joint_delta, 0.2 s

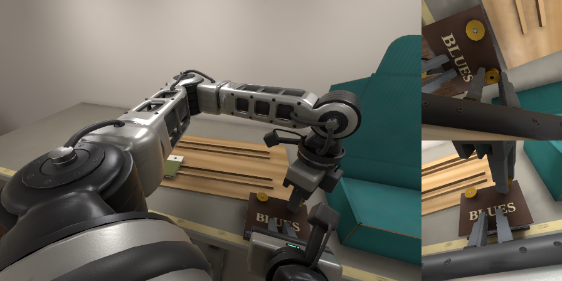R joints 81 -4 -103 125 -160 87 -86, 303 159 57, 63 53 -56, 64 -77 -1, 16. L joints 89 50 -84 119 -88 95 168, 379 175 67, 0 0 -100, 99 16 0, 25. Torso joints 339. Base. Head 57 34. Camera 88 74 391, 45 69 -56, 84 -55 0

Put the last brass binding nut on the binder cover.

R498501498496506496498500 L493501497500492495461496 B500500500
